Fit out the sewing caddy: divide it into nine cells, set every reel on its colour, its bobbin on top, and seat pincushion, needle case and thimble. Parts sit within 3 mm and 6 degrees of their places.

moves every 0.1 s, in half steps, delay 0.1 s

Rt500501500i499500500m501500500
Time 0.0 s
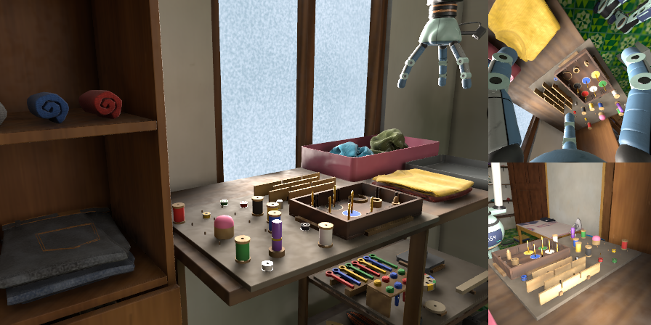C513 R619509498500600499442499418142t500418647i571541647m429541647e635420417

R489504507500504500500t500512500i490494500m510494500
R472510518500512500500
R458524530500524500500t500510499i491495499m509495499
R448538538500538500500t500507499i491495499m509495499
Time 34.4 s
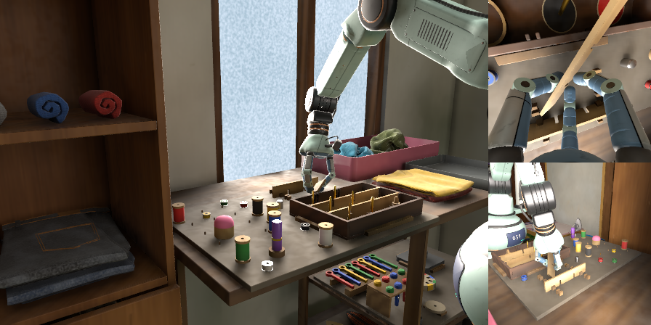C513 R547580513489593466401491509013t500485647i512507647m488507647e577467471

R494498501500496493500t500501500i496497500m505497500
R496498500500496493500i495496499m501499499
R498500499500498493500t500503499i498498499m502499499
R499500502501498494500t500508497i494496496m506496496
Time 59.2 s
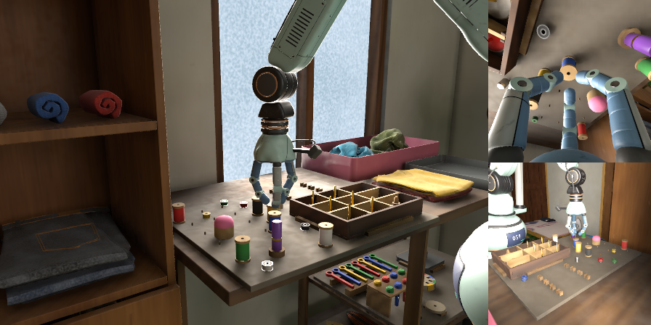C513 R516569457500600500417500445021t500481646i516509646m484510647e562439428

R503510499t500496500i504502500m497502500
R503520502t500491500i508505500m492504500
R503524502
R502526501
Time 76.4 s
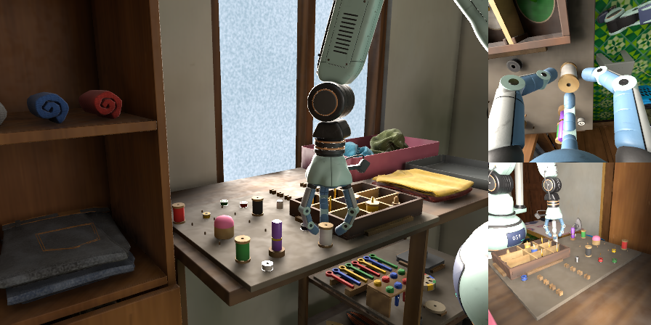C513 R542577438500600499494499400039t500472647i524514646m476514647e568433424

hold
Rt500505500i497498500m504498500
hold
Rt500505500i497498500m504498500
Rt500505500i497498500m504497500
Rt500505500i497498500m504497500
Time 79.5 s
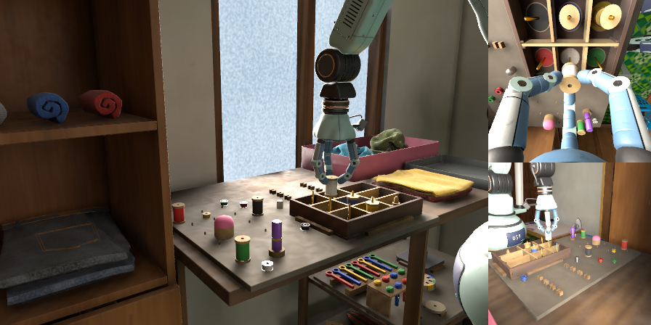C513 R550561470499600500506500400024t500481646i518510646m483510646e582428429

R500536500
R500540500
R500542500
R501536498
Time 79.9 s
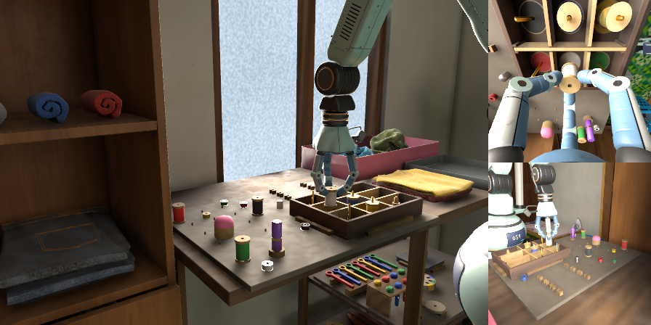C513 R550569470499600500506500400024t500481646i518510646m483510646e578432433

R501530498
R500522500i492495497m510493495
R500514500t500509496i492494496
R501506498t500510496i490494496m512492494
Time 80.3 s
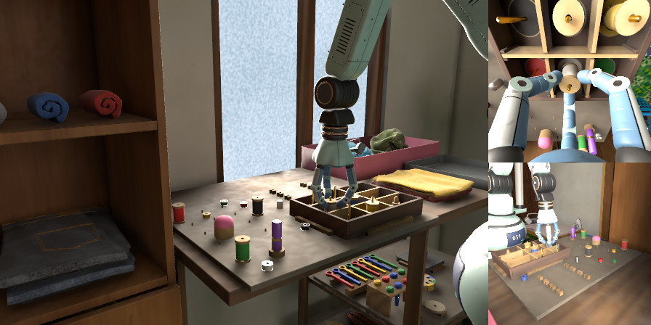C513 R550576470499600500506500400024t500481646i518510646m483510646e574436438

hold
Rt500511495i490494495m512491493
Ri490493495m513491493
Rt500509496i492495496m510493495
Rt500503499i497498499m503498499
Rt500499500i501501500m499501500
Rt500497500i503502500m497502500
Rt500496500i503502500m497502500
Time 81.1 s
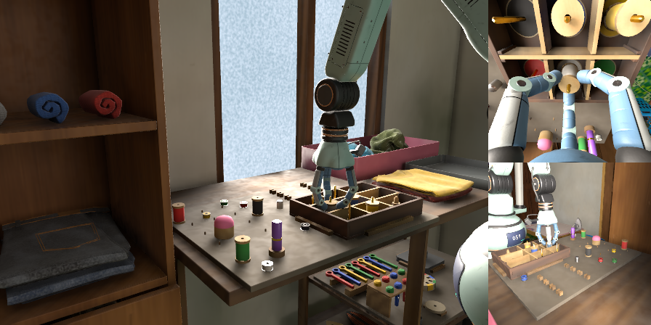C513 R550576469499600500506500400025t500480647i518510646m482510647e574436437

Ri503502500
Rt500499500
Ri503502501
Ri503502501
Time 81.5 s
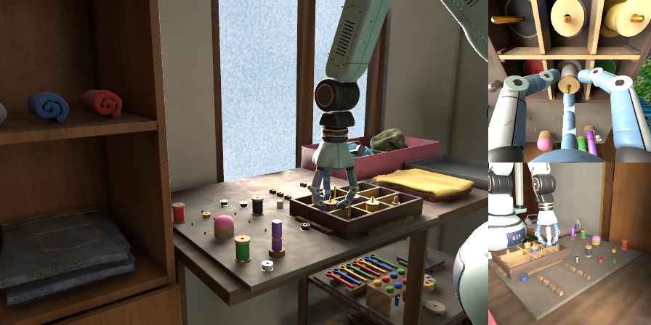C513 R550576469499600500506500400031t500476647i520511645m479511647e574436438

Ri504503501
R500496500
R499478502i504503502
R493456503i504503502
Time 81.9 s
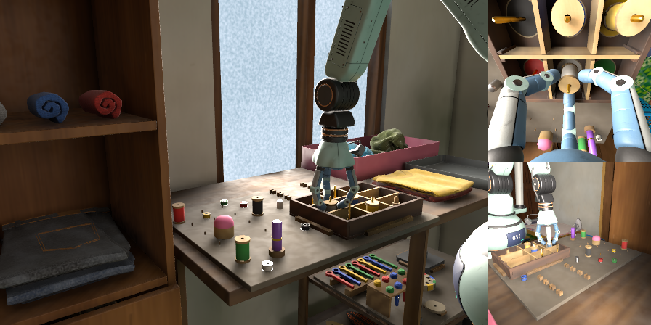C513 R550576469499600500506500400031t500476647i521511645m479511647e574436437

R467444512t500499500i499500501
R437442522i498499500m499501500
R415458530
R402474533498500499500
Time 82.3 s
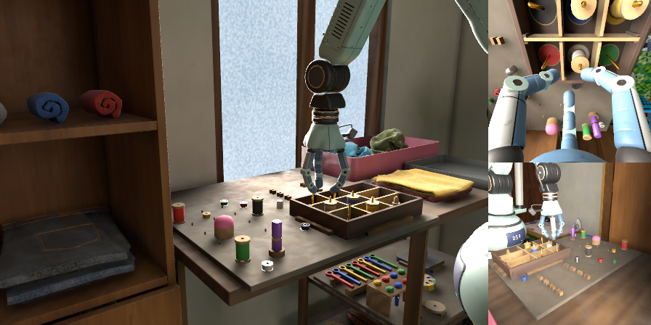C513 R543565472499600500506501400034t500476647i523513647m479512647e577432432

R398488535
R400498536500500500500
R406514533
R414528529
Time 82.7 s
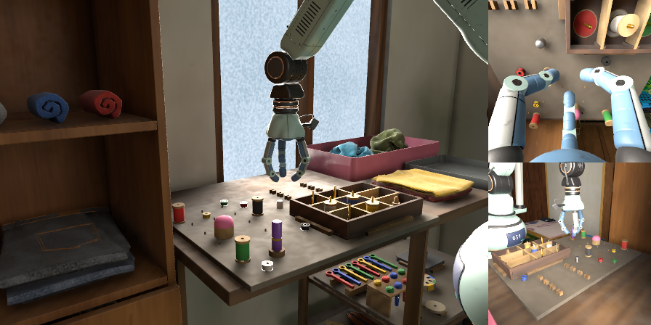C513 R521561480500600500506500400034t500475647i522512647m478512647e567439436

R442538521
R470540510
R491526504
hold
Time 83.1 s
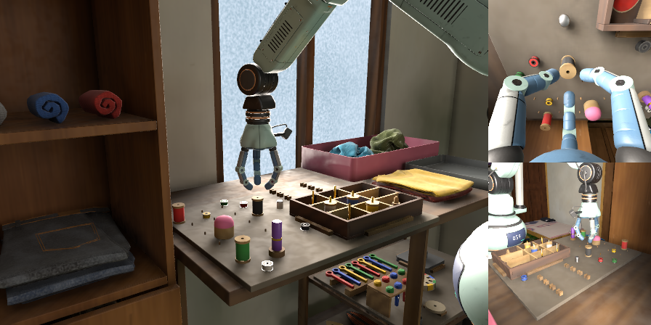C513 R508569485500600499506499400034t500475647i522512647m478512647e558450441

R503500499500500500500
hold
hold
R502512501t500497500i502502500m498502500
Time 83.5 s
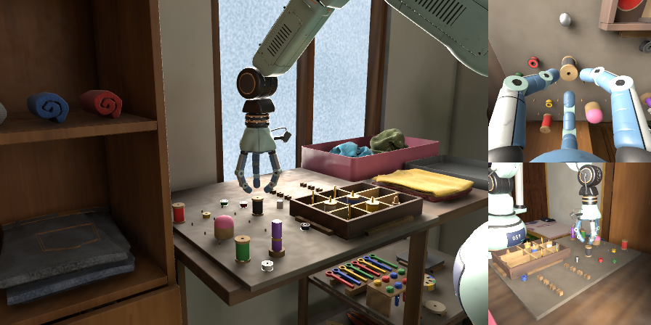C513 R508570485500600500506500400034t500475647i522512647m478512647e557450442

R502524501502498501500
R502532501t500497500i502501500
R499530502
R499520502
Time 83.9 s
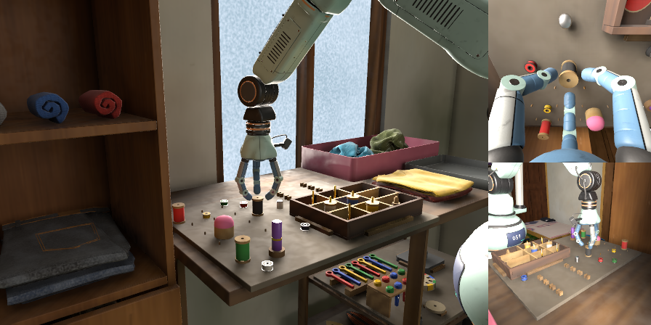C513 R508575485500600500507500400039t500472647i524514647m476514647e556452443

R500512500
hold
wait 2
Rt500505500i495497500m505497500
hold
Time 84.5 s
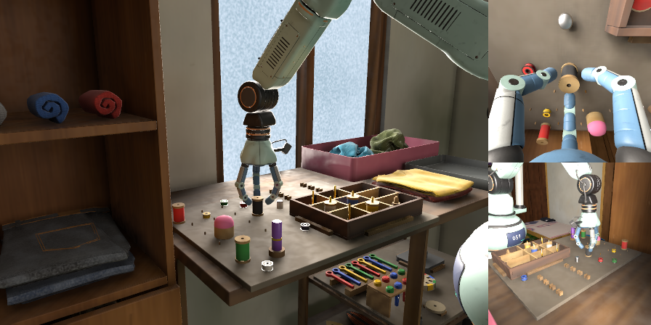C513 R508577485500600500507500400040t500472647i524514647m476514647e555454444

Rt500505500
Rt500505500i495497500m505497500
Rt500505500i495497500m505497500
Rt500505500i495497500m505497500
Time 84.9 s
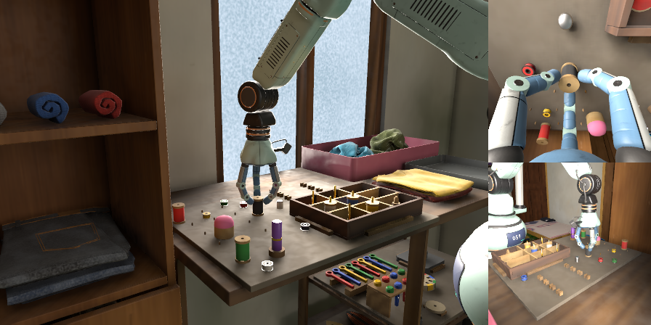C513 R508577485500600500507500400028t500478647i519511647m481511647e555454444

Rt500503499i497498498m504498498
Rt500507496i491495495m509495495
Rt500511494i487492492m514492492
Ri486492492m514491492
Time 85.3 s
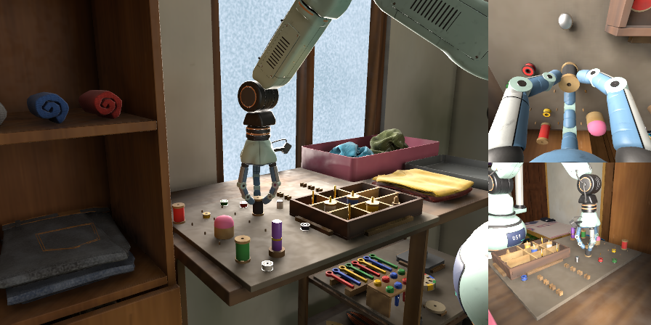C513 R508577485500600500507500400024t500480647i517510647m483510647e555454444

R504488500
R511468502i487492493
R533452504m513492493
R565446510
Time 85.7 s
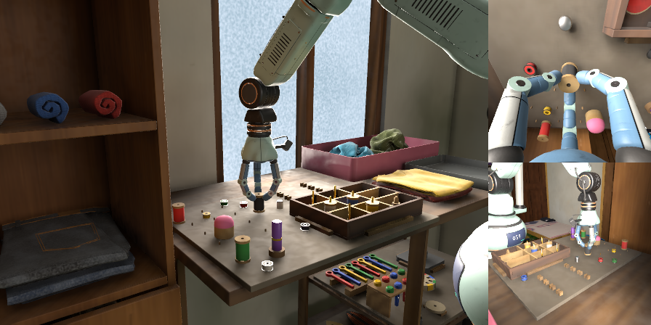C513 R509574485500600500507500400023t500480646i516509646m483510646e557452443

R590446514
R601454516
R604460515499502497500
R605464516
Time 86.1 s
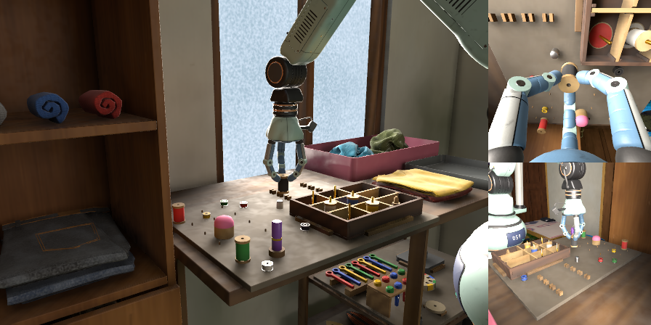C513 R527563488499600501507501400023t500480646i516509646m483510646e569440440

R607470517
R605480516
R587496512
R556516509
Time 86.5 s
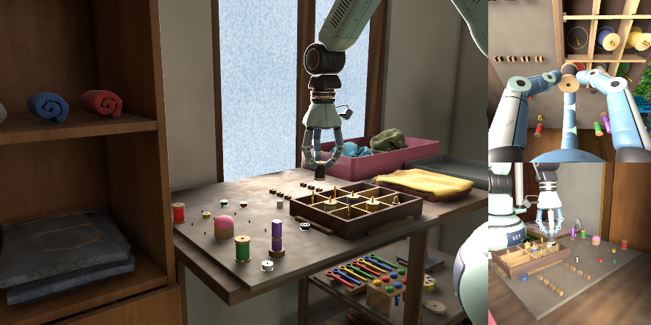C513 R550556491499600500506500400023t500480646i516509646m483510646e581432437

R526522504
R508512503
hold
hold
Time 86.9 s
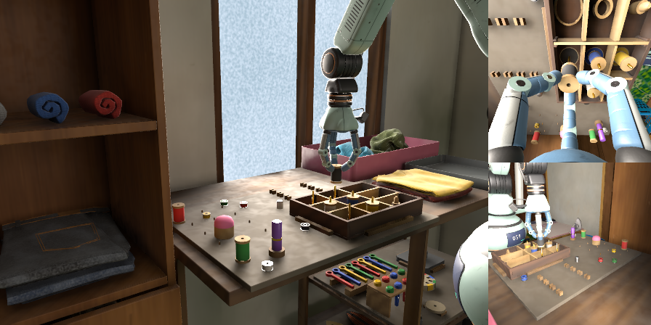C513 R558559492500600500506500400023t500480646i516509646m483510646e584432439

R500504500
R499508502502500501500
R499514502
R500518500
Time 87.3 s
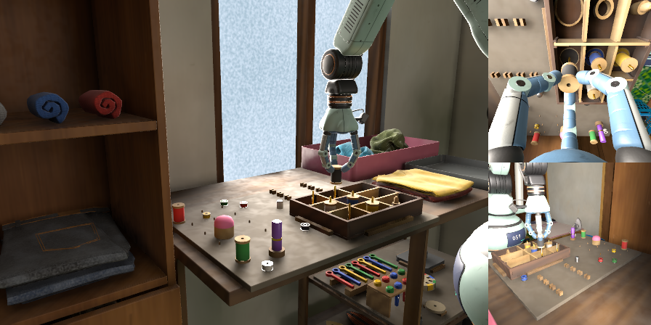C513 R558560492500600501506501400023t500480646i516509646m483510646e583433439

R500528500t500511495i488492494m513491493
R500536500
R500540500
R500540500502500501500
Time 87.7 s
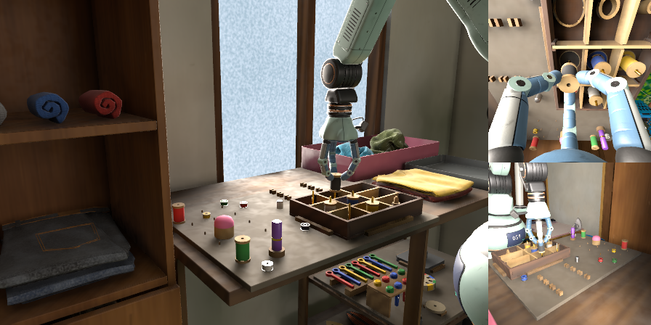C513 R558566492500600501506501400023t500480646i516509646m483510646e581436443

R500536500
R500530500
R500522500
R500514500
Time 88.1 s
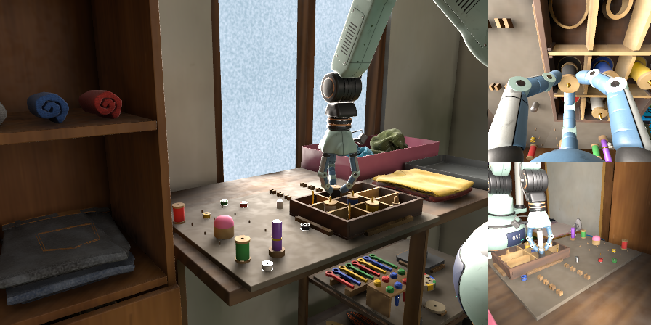C513 R558575492499600501506501400023t500480646i516509646m483510646e579440448

R501508498
hold
R500500500
hold
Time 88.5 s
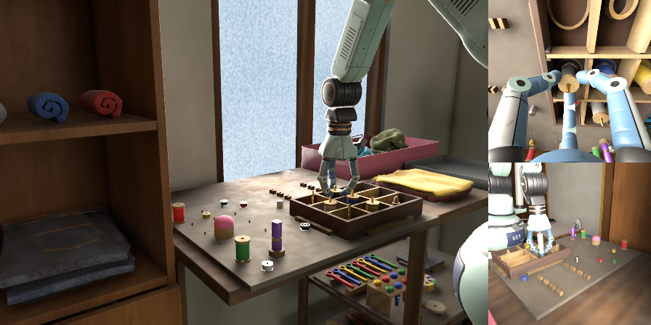C513 R558576492499600501506502400023t500480646i516509646m483509646e578440448

Rt500508496i491493495m509493495
Rt500503499i497498499m503498499
Rt500499500i501501500m499501500
Rt500497500i503502500m497502500
Rt500497500i503502500m497502500
R500500500
hold
